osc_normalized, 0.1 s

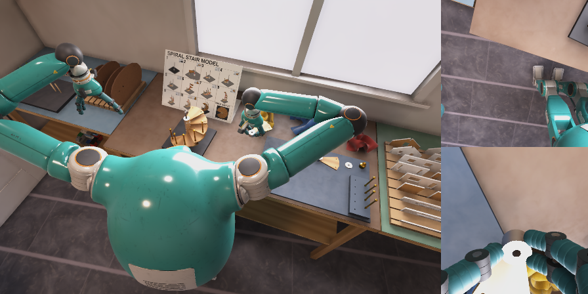R 351 -260 201, 18 -11 -98, 54 84 1, 18, tips 0 -18 145, 12 16 147, -12 18 146. L 322 331 326, 0 1 -100, 0 -100 -1, 126, tips 0 75 145, 12 -74 147, -12 -74 147. Base. Camera -289 -164 992, 57 3 -82, 6 -100 0

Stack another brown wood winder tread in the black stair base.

[0.043, 0.160, 0.064, -0.007, -0.001, 0.128, 0.95, 0.000, 0.000, 0.000, 0.000, 0.000, 0.000, 0.000, 0.000, 0.000, 0.000, 0.000, 0.000, 0.000, 0.000, 0.000, -1.00, 0.000, 0.000, 0.000, 0.000, 0.000, 0.000, 0.000, 0.000, 0.000, 0.000, 0.000, 0.000]
